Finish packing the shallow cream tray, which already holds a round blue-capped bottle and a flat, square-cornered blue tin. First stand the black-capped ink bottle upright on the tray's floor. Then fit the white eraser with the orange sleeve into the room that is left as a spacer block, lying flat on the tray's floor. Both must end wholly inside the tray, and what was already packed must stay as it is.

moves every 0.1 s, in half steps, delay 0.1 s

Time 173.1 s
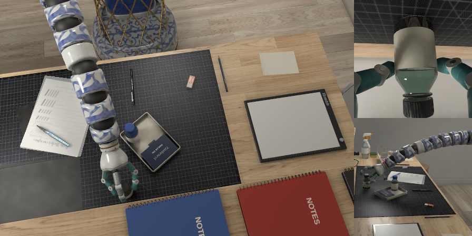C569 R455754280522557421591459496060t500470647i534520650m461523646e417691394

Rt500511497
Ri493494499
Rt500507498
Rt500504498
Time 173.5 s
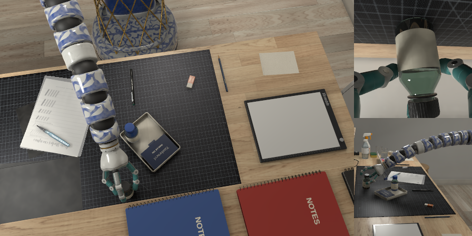C569 R455754280522557421591459496059t500474646i535523650m461523646e417691394

Rt500502499
hold
hold
R502494504
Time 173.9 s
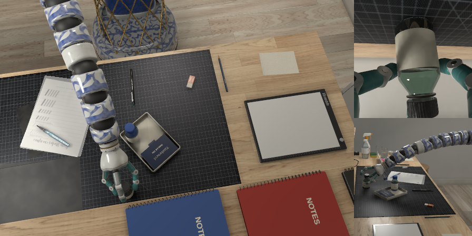C569 R455754280522557421591459496059t500473646i534522650m461523646e417691394

hold
hold
R502474504
R503450505
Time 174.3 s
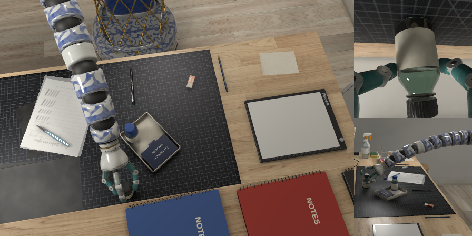C569 R456754280522557421591459496060t500472646i534522650m461523646e417691394

R507426514500504500500
R513416527502510499500e494458520
R520428541502516499500e504482536
R526448554501522497500e515502546
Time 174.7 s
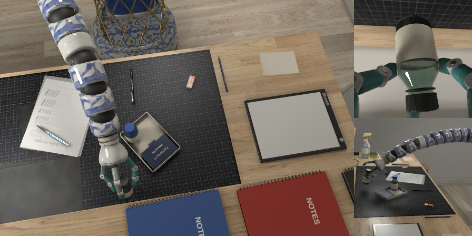C569 R457741283518557420591459491060t500472647i534521650m461523646e416683398

R533466559501524497500e532512549
R533480564501528497500e543534552
R532484562501528497500
R532494567501530497500
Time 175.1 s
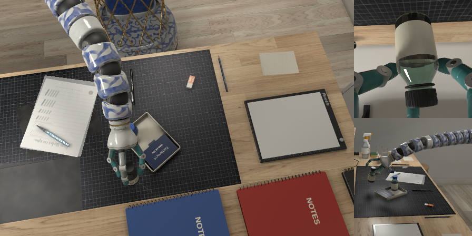C569 R462736292509558419588457479060t500472647i534522650m461523646e420685404

R533494568501532497500
R536498578501536497500
R538498588500540496500
R537502595500544496500
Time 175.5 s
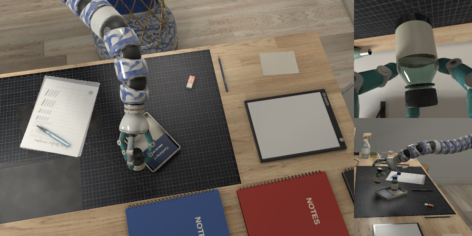C569 R467736306492559419580455460060t500472647i534521650m461523646e435697418

R537500600498546496500
R538500602499546498500
R536502598499546498500
R530510594499544498500
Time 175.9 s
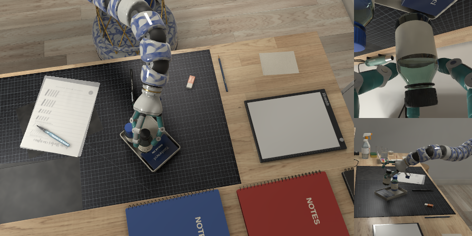C569 R472736322474559424566453441060t500472647i534521650m461523646e452702430

R520520583499542498500
R508538563499534498500
R498550537500526500500
R493550517
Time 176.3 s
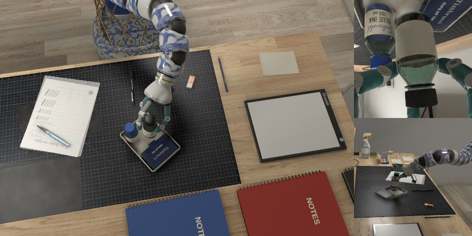C569 R474741334460559430551451429060t500472647i534521650m461523646e463706436

R489536505500508500500
R494518501
R498506501
hold
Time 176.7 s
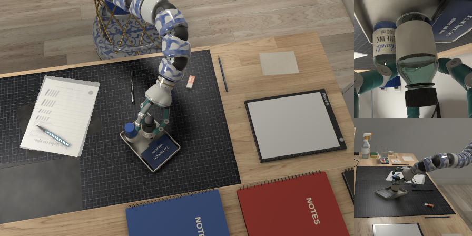C569 R473746334457559432549452428060t500472647i534521650m461523646e464709436

hold
hold
hold
hold
